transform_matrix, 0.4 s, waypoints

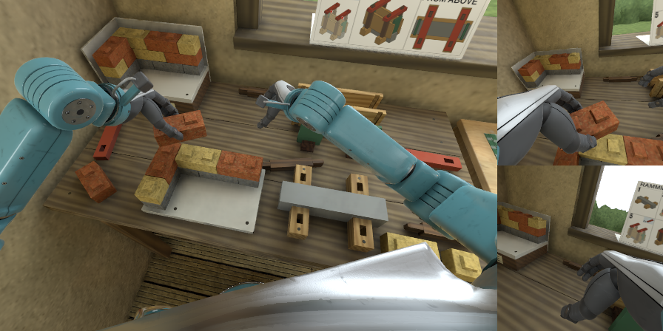R 544 -156 127, 31 39 -87, 89 -43 13, 63, tips 15 8 125, 21 86 125, 4 86 125. L 498 61 179, -8 -50 -86, -99 -9 14, 47, tips 15 -15 124, 21 -76 125, 4 -78 125. Base. Camera 130 -16 547, 52 -12 -84, -23 -97 0
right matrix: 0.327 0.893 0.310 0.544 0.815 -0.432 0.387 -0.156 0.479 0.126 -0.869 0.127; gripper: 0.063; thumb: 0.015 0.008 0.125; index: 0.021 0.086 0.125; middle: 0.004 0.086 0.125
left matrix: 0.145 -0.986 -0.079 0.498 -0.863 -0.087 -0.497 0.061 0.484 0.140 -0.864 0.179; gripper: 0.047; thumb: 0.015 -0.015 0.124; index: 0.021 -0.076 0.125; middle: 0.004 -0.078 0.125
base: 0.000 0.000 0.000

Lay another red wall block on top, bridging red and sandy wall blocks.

right matrix: 0.330 0.888 0.321 0.551 0.813 -0.440 0.382 -0.162 0.480 0.134 -0.867 0.122; gripper: 0.064; thumb: 0.015 0.007 0.125; middle: 0.004 0.087 0.125
left matrix: -0.183 -0.948 -0.259 0.468 -0.853 0.284 -0.439 0.009 0.490 0.141 -0.860 0.164; gripper: 0.032; thumb: 0.018 -0.052 0.113; index: 0.020 -0.051 0.118; middle: 0.005 -0.062 0.121
